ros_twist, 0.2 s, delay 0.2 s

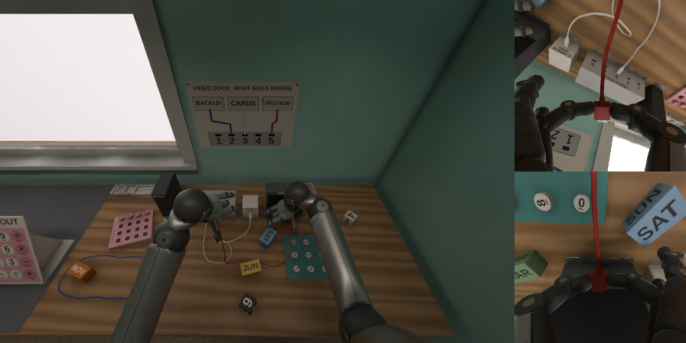R 594 -116 851, 26 1 -96, -10 99 -1, 15, tips 0 -19 128, 23 78 145, 0 14 131, -23 77 145. L 532 146 989, 54 1 -84, -34 92 -20, 16, tips 0 20 129, 23 -77 145, 0 -14 131, -23 -77 146. Base. Head 0 44. Camera 136 0 1554, 72 0 -70, 0 -100 0

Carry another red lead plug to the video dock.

right_twist: {linear: {x: -0.005, y: 0.003, z: -0.049}, angular: {x: 0.07, y: 0.05, z: 0.04}}
right_gripper: {position: 0.000}
right_thumb: {thumb_x: 0.000, thumb_y: 0.003, thumb_z: -0.005}
right_index: {index_x: 0.000, index_y: 0.000, index_z: 0.000}
right_middle: {middle_x: 0.000, middle_y: 0.000, middle_z: 0.000}
right_ring: {ring_x: 0.000, ring_y: 0.000, ring_z: 0.000}
left_twist: {linear: {x: -0.007, y: -0.007, z: -0.017}, angular: {x: 0.01, y: 0.02, z: 0.00}}
left_gripper: {position: 0.001}
left_thumb: {thumb_x: 0.000, thumb_y: 0.000, thumb_z: 0.000}
left_index: {index_x: 0.000, index_y: 0.000, index_z: 0.000}
left_middle: {middle_x: 0.000, middle_y: 0.000, middle_z: 0.000}
left_ring: {ring_x: 0.000, ring_y: 0.000, ring_z: 0.000}
cmd_vel: {linear: {x: 0.000, y: 0.000}, angular: {z: 0.00}}
head: {pan: 0.00, tilt: 0.00}
